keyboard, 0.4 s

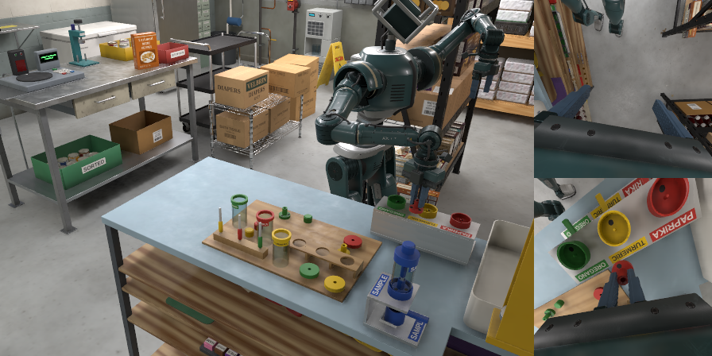R 466 688 1157, -1 100 -1, 65 0 -76, 17. L 846 510 1706, 0 100 0, 74 0 67, 110. Base. Camera 861, 1 47 88, 100 -1 0

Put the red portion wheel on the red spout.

R> d94 r12 s5 q3 x3
